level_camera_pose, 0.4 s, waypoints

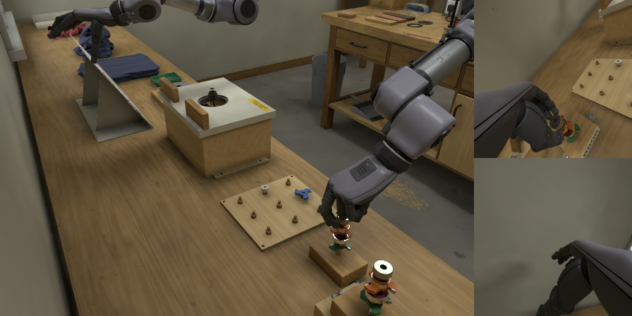R -437 274 1010, -57 80 -18, -82 -56 10, 96, tips 15 -12 123, 26 105 124, 5 106 125, -16 106 122, -40 102 103. L 195 488 559, 2 100 0, 99 -2 12, 29, tips 14 -25 125, 22 -70 126, 5 -69 126, -12 -42 59, -27 -39 53. Base. Camera 1463, -1 53 85, 100 3 0
R391569502443580482418444510096t500500500i500500500m500500500r500500500l500500500 L549622390502600500599498512029t500500500i500500500m500500500r500500500l500500500 B500500500

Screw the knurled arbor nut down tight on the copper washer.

R391568502443580482418444511096 L548622390500600500575499566029t501500500i500501500r500501506l500502505
